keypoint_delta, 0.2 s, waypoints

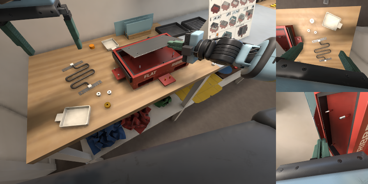R 146 285 459, -69 27 67, 14 96 -24, 2. L -219 171 265, -1 100 0, -97 -1 -24, 110. Base. Head -14 55. Camera 422, 0 82 57, 100 0 0

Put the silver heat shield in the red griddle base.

R503517496500502499498493501 L500500500 B500500500
